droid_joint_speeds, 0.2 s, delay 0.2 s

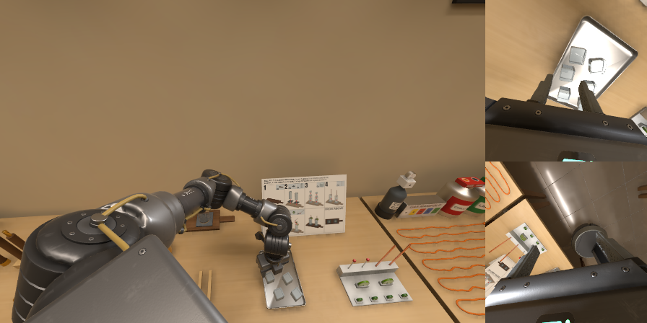R joints 114 49 -123 104 -73 12 21, 504 -395 383, 0 0 -100, -86 -50 0, 110. L joints 57 27 -94 92 -71 -30 32, 427 189 81, 0 0 -100, 88 -48 0, 51. Torso joints 926. Base. Head 41 37. Camera 115 57 857, 60 53 -60, 66 -75 0

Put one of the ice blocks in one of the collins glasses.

[0.00, 0.00, 0.00, -0.01, 0.00, 0.00, -0.01, 0.00, 0.00, 0.00, 0.00, -0.01, 0.00, 0.00, 0.00, 0.54, 0.000, 0.000, 0.000, 0.00, 0.00, 0.00]
